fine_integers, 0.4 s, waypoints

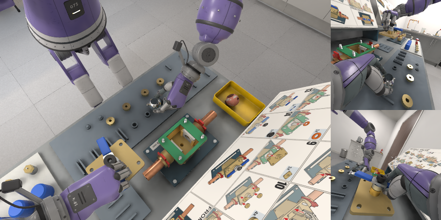R 519 -184 143, -7 46 -89, 25 87 43, 0, tips 16 45 121, 24 52 124, 5 41 119, -11 43 56. L 379 31 35, -49 -49 -72, -71 71 0, 24, tips 15 -20 124, 14 -72 125, 6 -45 63, -10 -43 56. Base. Camera 655 -160 605, -37 30 -88, 66 75 -2
51866,-18391,14286,-3395,-29154,-6955,0,1606,4521,12089,2442,5168,12390,524,4137,11855,-1093,4317,5596,37907,3101,3534,9231,-22289,3721,2362,1457,-1953,12438,1415,-7179,12489,622,-4451,6301,-1031,-4255,5576,0,0,0

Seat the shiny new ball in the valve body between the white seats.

51809,-18454,14579,-3414,-29093,-6918,0,1607,7215,10693,1763,3019,11230,436,3352,11262,-1079,4369,5650,37933,2401,5135,8064,-24926,2769,811,1636,-4171,11930,1734,-5139,11942,622,-4455,6287,-1029,-4260,5562,5,0,-1
